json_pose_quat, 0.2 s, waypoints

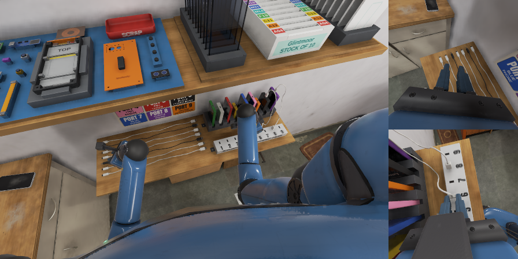R 447 -463 79, 0 -53 -85, -100 0 0, 15. L 449 232 168, 37 59 -72, 85 -52 0, 21. Base. Camera 96 -19 839, 50 -14 -86, -27 -96 0
{"right": {"position": [0.447, -0.463, 0.079], "rotation": [0.197, 0.679, -0.679, 0.195], "gripper": 0.015}, "left": {"position": [0.449, 0.232, 0.168], "rotation": [0.182, -0.808, -0.453, -0.328], "gripper": 0.021}, "base": [0.000, 0.000, 0.000]}

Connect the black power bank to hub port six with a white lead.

{"right": {"position": [0.446, -0.464, 0.074], "rotation": [0.202, 0.681, -0.675, 0.199], "gripper": 0.000}}
